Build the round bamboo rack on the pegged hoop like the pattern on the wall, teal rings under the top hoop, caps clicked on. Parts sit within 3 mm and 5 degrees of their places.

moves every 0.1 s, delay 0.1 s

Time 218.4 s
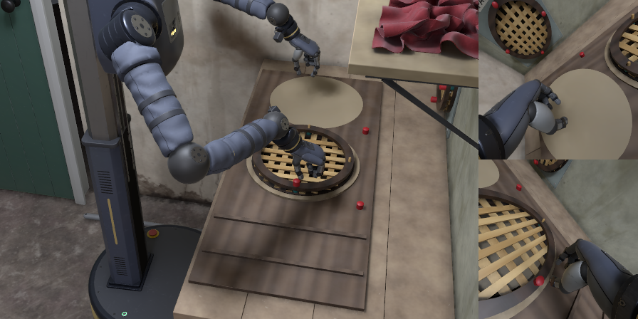C539 R554800591500600500598500518014t515526624i516567626m506544574r490540566l478539559e478734529 L556792714500600500402500519018t515476624i515430626m506457574r490459566l478461559e465732763

R547506484500497500500e526491513
R545508485500498500500e526491515
R544508485500498499500
R537509487500498499500
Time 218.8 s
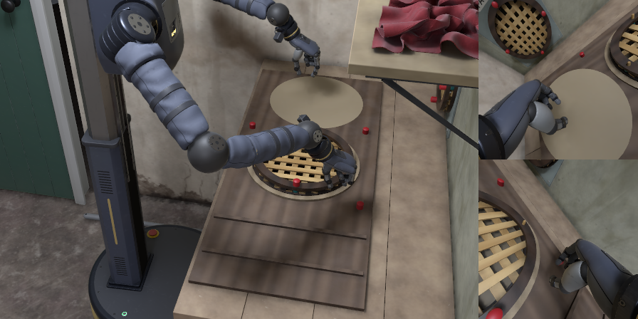C539 R575803584499600500598501522014t515526624i516567626m507543574r490540566l478539560e489731536 L556792714500600500402500519018t515476624i515430626m506457574r490459566l478461559e466732763

R529510490
R519510493500499499500
R509508496
R502504498
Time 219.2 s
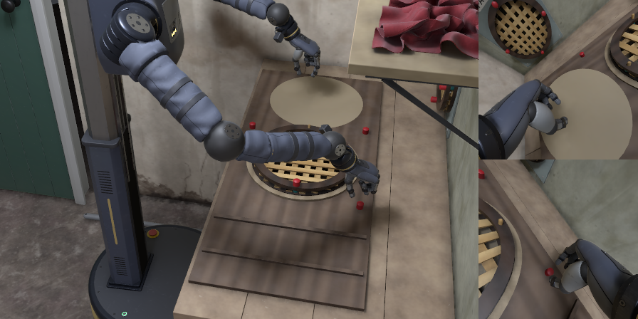C539 R586806581500600500597500524014t515526624i516567626m507543574r490540566l478539560e494731542 L556792715500600500402500519018t515476624i515430626m506457574r490459566l478461559e466732763

R499502500500500500500
hold
R500500500
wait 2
R500503500
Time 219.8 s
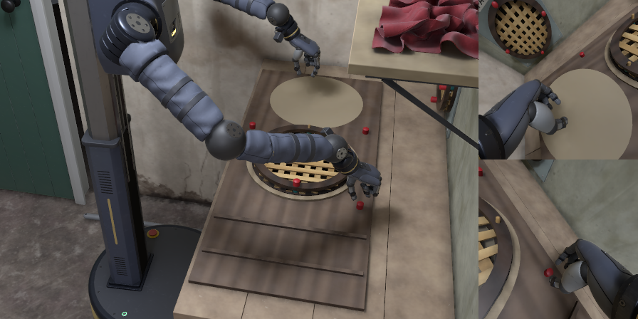C539 R586808580500600500597500524014t515526624i516567626m507543574r490540566l478539560e495731543 L556792714500600500402500519018t515476624i515430626m506457574r490459566l478461559e466732763

R500506500
R499509500
R499511500
R500512500
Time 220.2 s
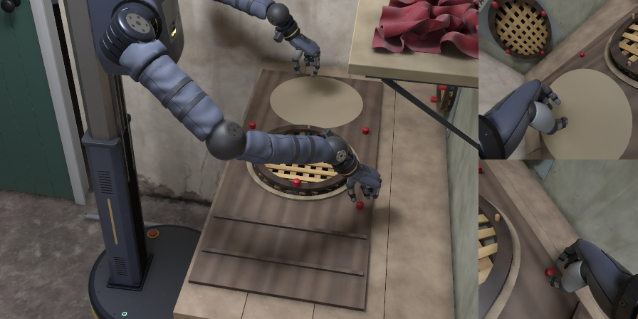C539 R586810580500600500597500524014t515526624i516567626m507543574r490540566l478539560e495733545 L556792714500600500402500519018t515476624i515430626m506457574r490459566l478461559e466732763

R500511500
R500509500
R500507500
hold
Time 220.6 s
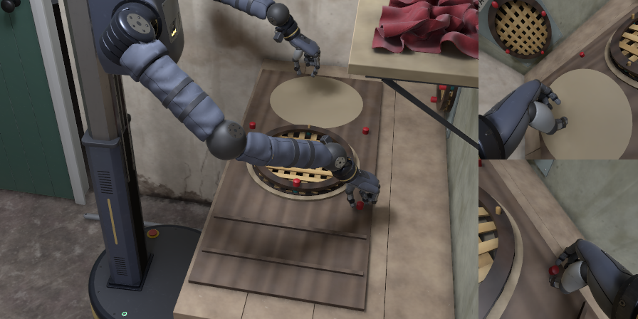C539 R586815580500600500597500524014t515526624i516567626m507543574r490540566l478539560e495734547 L556792714500600500402500519018t515476624i515430626m506457574r490459566l478461559e466732763

hold
hold
Rt501504500i500495500
hold
Rt500504500i500495500
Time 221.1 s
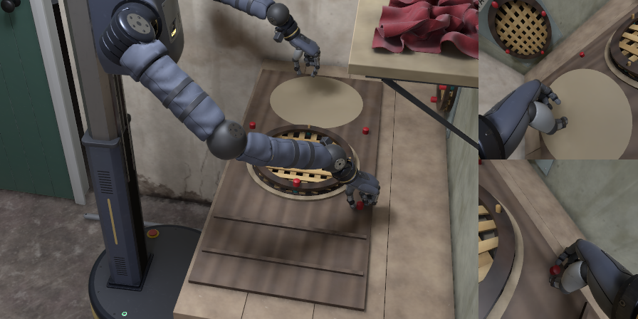C539 R586815580500600500597500524011t515528624i516565626m507543574r490540566l478539560e495734547 L556792714500600500402500519018t515476624i515430626m506457574r490459566l478461559e466732763

Rt500504500i500494500
Rt500501500
Rt500503499i500496498
Rt500507498i501493497m500500498r500500498l501501498
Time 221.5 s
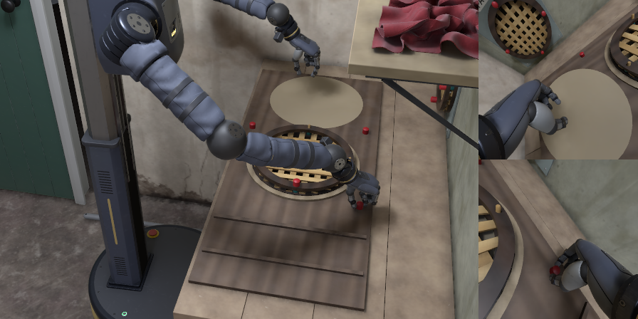C539 R586815580500600500597500524008t515529625i515561626m507543574r490540566l478539560e495734547 L556792714500600500402500519018t515476624i515430626m506457574r490459566l478461559e466732763

Rt501512496i502490496m500500497r500500497
Rl501501497
Rt501511497m500500497r500500497
Rm500500497r500500497l501500498
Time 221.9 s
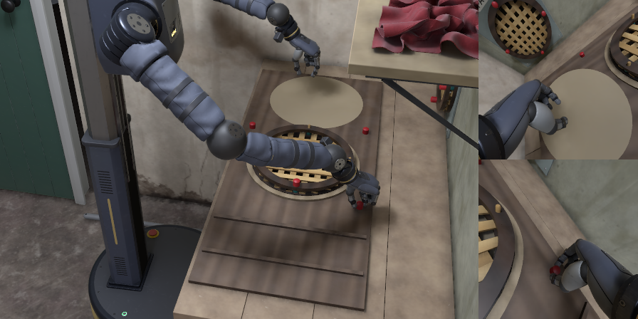C539 R586815580500600500597500524006t515531624i516560625m507544571r490541563l479540557e495734547 L556792714500600500402500519018t515476624i515430626m506457574r490459566l478461559e466732763

Rm500500497l500500498
Ri501490497m500500497r500500497l500500498
hold
R500498501m500500497r500501497l500501498
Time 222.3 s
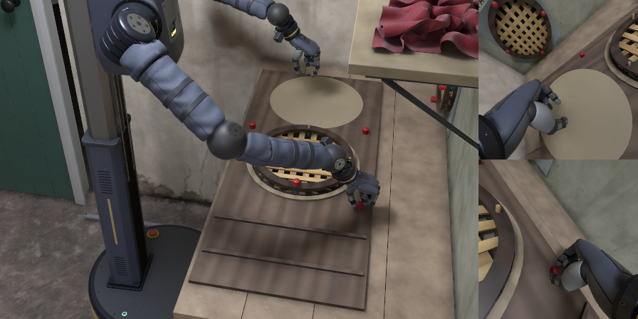C539 R586815580500600500597500524006t515531624i516560625m507544568r490540560l479540555e495734547 L556792714500600500402500519018t515476624i515430626m506457574r490459566l478461559e466732763

R500495502
R500490507i502489497m500500497r500501498l500501498
R499485514500499500500
R498481524500498500500
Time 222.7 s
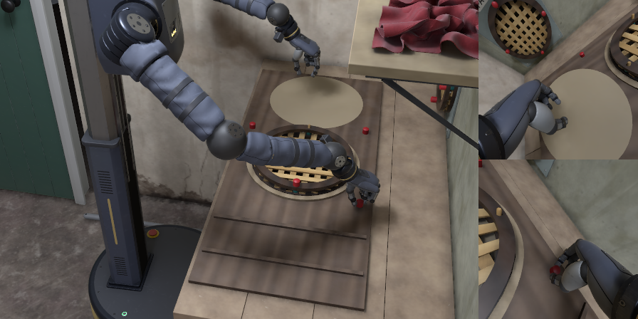C539 R586813583500600500597500524006t515531624i516560625m507544565r490541557l478541552e495733546 L556792714500600500402500519018t515476624i515430626m506457574r490459566l478461559e466732763

R498480533500498500500m500501498r500501499l500501499e507494503
R498481540500498500500
R498484543500497501500
R498487545500497501500
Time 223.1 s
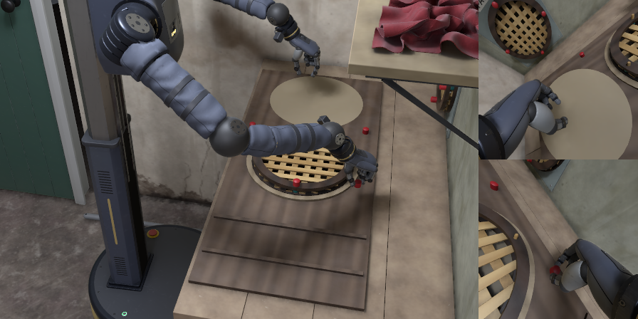C539 R585804597500600500596500527006t515531624i516560625m507545562r490542556l478542551e498732549 L556792714500600500402500519018t515476624i515430626m506457574r490459566l478461559e466732763

R498490546500497500500
R497494542
R498497535500498500500
R498499526500498500500
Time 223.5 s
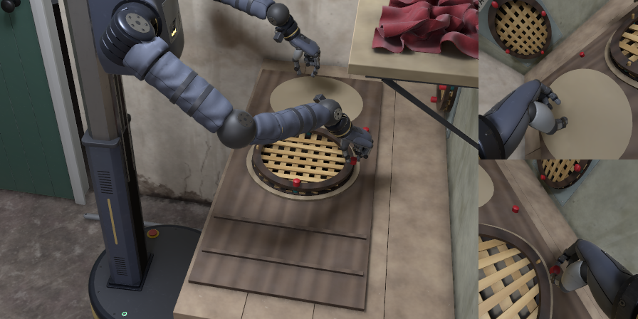C539 R584801616500600500595500531006t515531624i516560625m507545562r490542556l478542551e501733559 L556792715500600500402500519018t515476624i515430626m506457574r490459566l478461559e466732763

R499500515
R499501507
hold
hold
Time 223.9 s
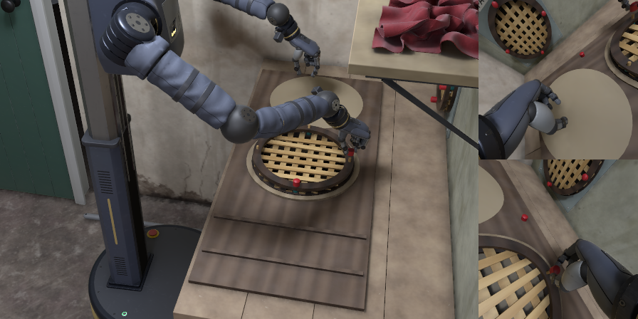C539 R583801622500600500595500532006t515531624i516560625m507545562r490542556l478542551e502734562 L556792714500600500402500519018t515476624i515430626m506457574r490459566l478461559e466732763

hold
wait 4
R500501500
R500503500e502498500
R500505500
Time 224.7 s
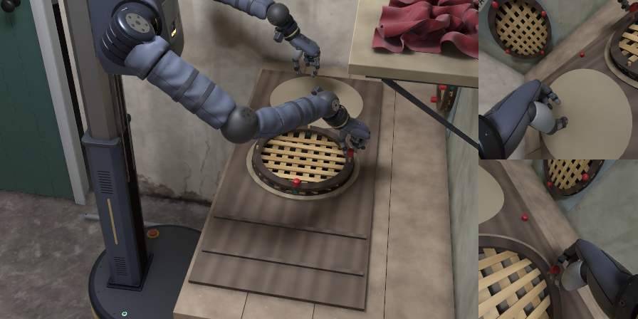C539 R583802622500600500595500532006t515531624i516560625m507545562r490542556l478542551e502733562 L556792714500600500402500519018t515476624i515430626m506457574r490459566l478461559e466732763

R501506500
R500507500
R500507500
R500507500
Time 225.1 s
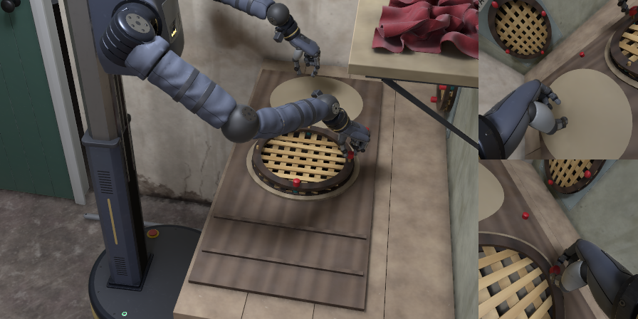C539 R584804622500600500595500532006t515531624i516560625m507545562r490542556l478542551e502734563 L556792714500600500402500519018t515476624i515430626m506457574r490459566l478461559e466732763

R500507500
R500505500
R500504501
hold
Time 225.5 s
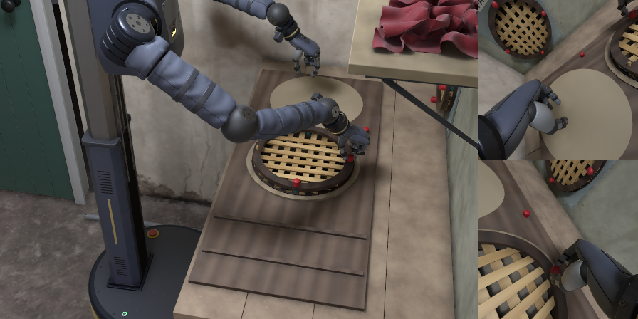C539 R584807622500600500595500532006t515531624i516560625m507545562r490542556l478542551e502735564 L556792714500600500402500519018t515476624i515430626m506457574r490459566l478461559e466732763

hold
hold
Rt501505499i501495498 L504501496500501500500t500497499i500504499
Rt500501500i500500501 L509503491500503500500t501492499i501509498m500500499r500500498l501500499
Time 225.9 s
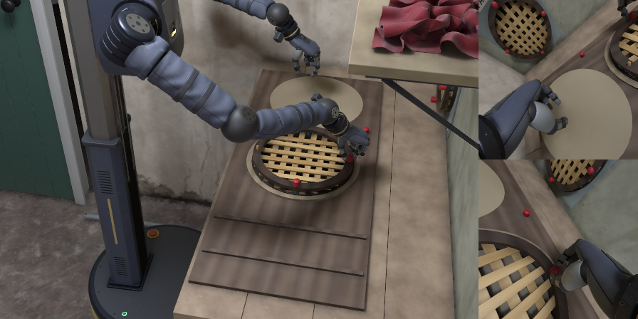C539 R584807622500600500595500532007t515531624i516560625m507545562r490542556l478542551e502735564 L557792714500600500402500520017t515475624i515431626m506457574r490459566l478461559e466733763

R500500500t500499500i500502500 L518505482500505500500t500498499i500504499m500500501r500501500l501500500
R500499500t500497500i500503500 L526507474500507500500t501494499i501506499m500500499r500500499l500500499
R500497499t500496500i500503499 L533509467500509500500t500503501i499496501m500500501r500500501l500500501
R500493498 L536510462500510499500
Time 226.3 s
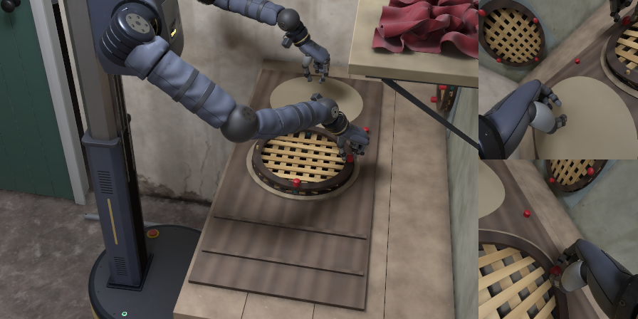C539 R584806623500600500595500532011t515528624i516563626m507545562r490542556l478542551e502735564 L567795704499600500405499530008t515470623i516437625m506457574r490460565l479461559e477740754

R497487495t500499500i499504500m500499504r500499502l501498502 L537510460500510499500i499496501
R492483491500502500500m500499506r500498506l500499503 L538509460500510499500
R485483482500504500500l501498505 L538509461500510499500
R478486474500505500500m500500504l500499503 L537510461500510500500
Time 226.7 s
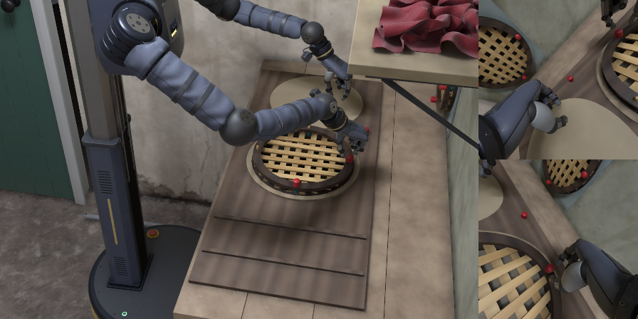C539 R581801620500600500595500530014t515526624i515567626m507544567r490541560l478541554e501734559 L582799689500600500409500542014t515473624i515433625m506457574r490460566l479461560e489745742

R472490466500506500500r500500502 L536511462500510500500
R468493462500508501500m499500502r500500502l500500502e474498459 L534511464500510499500
R466494460500508501500m499500502r500500502e472496460 L528511470500508499500
R466495460500508500500m500500502r500500502e470495462 L520511479500505499500
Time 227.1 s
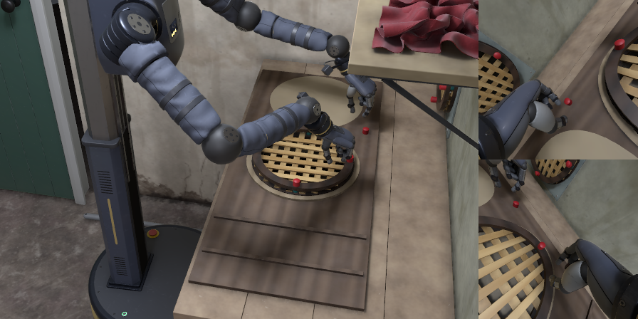C539 R567796602500600500598500518014t515526624i515567626m506543570r490540564l478540557e489734538 L599804671499600500418499557014t515473625i515433626m506457574r490460566l479461560e509743718

R466495460500508500500m500500502r500500502l500500502 L511510489500503499500
R466494461500508501500m500500502 L505507496
R466494461500508501500m500500502
R467494461500508500500m500500502l501499501
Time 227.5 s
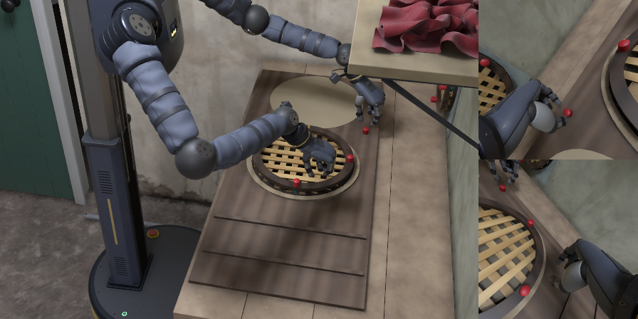C539 R553794584500600500600500506014t515526624i515568626m506543572r490540566l478540559e474731523 L602807668500600500419500559014t515473625i515433626m506457574r490460566l479461560e512742712

R467494461500508500500m500500502
R467495460500508501500
R467495460500508501500e465477475 L500500500
R467495461500508500500e466474478
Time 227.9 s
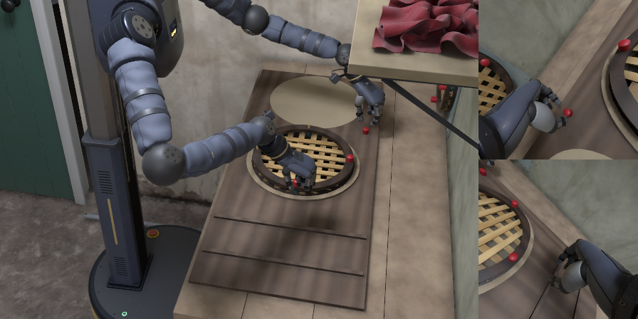C539 R538791567500600500600500494014t515526624i515567626m506543574r490540566l479539560e458723512 L602808668500600500419500559014t515473625i515433626m506457574r490460566l479461560e512742713

R467496462500508500500
R469497464500507501500
R475499470500506501500
R482502478500505500500
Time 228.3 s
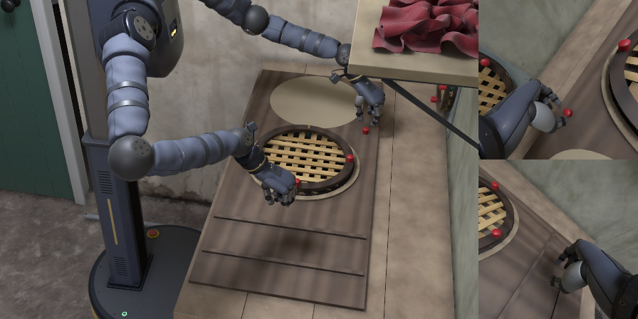C539 R525790551500600500599500483014t515526624i515567626m506543574r490540566l479539560e445712505 L602807668500600500419500559014t515473625i515433626m506457574r490460566l479461560e512742713

R490505488
R496505495
hold
hold
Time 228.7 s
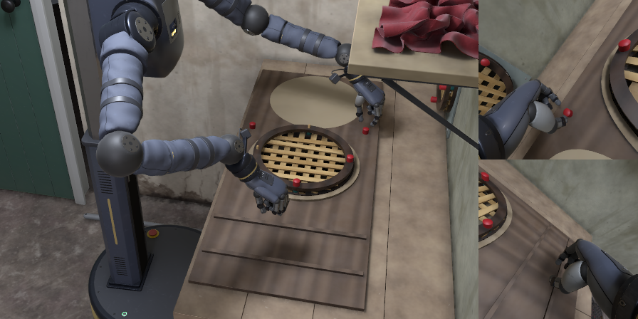C539 R523791548500600500598500481014t515526624i515567626m506543574r490540566l479539560e442710504 L602808668500600500419500559014t515473625i515433626m506457574r490460566l479461560e512742713

hold
L499503500
L500506500
L500509500
L500511500
